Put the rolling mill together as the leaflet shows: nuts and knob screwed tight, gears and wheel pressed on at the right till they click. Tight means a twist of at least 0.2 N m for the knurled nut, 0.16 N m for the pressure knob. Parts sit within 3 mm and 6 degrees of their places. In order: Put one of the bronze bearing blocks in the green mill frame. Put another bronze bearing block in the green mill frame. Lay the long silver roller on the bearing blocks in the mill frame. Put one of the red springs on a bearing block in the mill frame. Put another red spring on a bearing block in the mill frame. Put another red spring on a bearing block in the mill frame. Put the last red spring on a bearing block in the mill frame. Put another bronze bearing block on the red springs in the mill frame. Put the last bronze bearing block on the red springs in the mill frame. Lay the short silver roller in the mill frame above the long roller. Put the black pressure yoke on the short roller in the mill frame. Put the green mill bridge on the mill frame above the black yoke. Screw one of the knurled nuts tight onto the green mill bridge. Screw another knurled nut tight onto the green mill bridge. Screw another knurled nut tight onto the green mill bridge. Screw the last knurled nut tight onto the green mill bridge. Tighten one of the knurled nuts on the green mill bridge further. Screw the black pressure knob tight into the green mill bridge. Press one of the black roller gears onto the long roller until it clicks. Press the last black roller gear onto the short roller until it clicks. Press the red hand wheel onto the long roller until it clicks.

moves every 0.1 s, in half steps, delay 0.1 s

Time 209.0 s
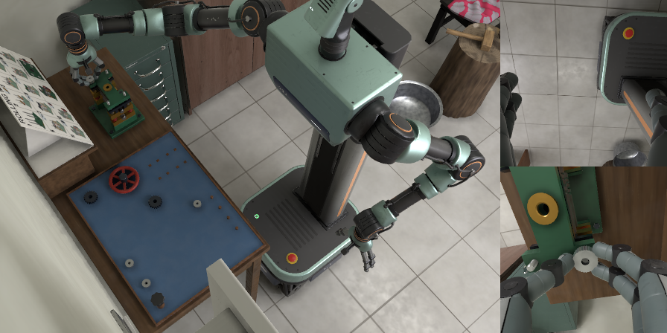C562 R379867521501600500405501468016t500483645i512517646m488515646e455820541 L597933399500600500438500579126t500575645i512426647m488426647e654828429

R503496494502618500500t500507498i500496499
R503496494502616500500
R501496494500614500500t500508497i500495498
R501496494500616500500
R500496496500614500500
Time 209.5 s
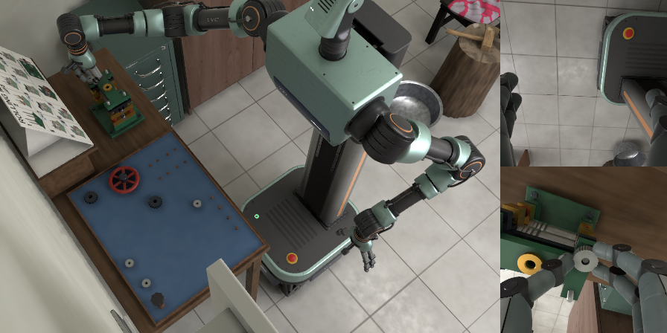C562 R379867520501600500420501560017t500483645i512517646m488515646e454821541 L597933399500600500438500579126t500575645i512426647m488426647e654828429

R500496496502614502500t500506498
R498496496502616502500
R498496498500618500500t500503499i500497499m500497499
R500496498500616500500t500501500i500499500m500499500
R500498498500572500500t500499500i500502500m500501500
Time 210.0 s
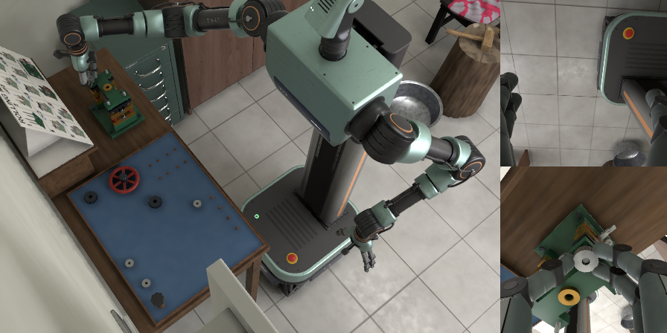C562 R379867519501600500524500597017t500483645i512518646m488516646e454821540 L597933399500600500438500579126t500575645i512426647m488426647e654828429

R502498498500482500500t500497500i500503500m500503500
R504498498500414500500t500496500i500504500m500503500
R504498500500388500500
R502498500500386500500
R502498500498384500500i500499500
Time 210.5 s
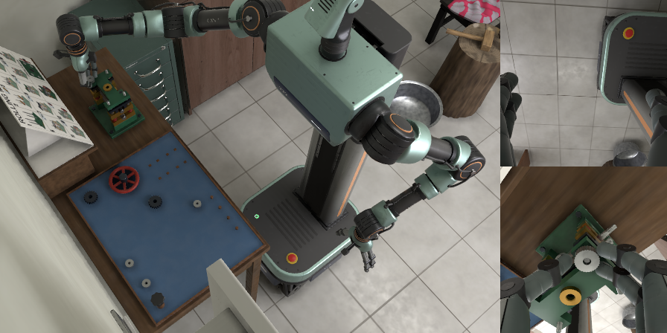C562 R379867519501600500493500600025t500479645i512522646m488520647e454821540 L597933399500600500438500579126t500575645i512426647m488426647e654828429

R504496500498386500500t500499500m500502500
R504496502498384502500
R504498502500384502500
R504498502500382500500t500499500i500501500
R502498500500384500500
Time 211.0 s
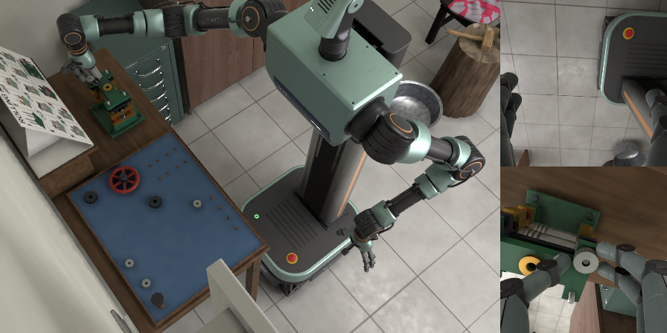C562 R379867520500600500406500533027t500478645i512521646m488522647e455821541 L597933399500600500438500579126t500575645i512426647m488426647e654828429

R502496500498384500500m500501500
R502498500498384500500
R502498502500386500500
R500498500500386502500
R500496500500384500500
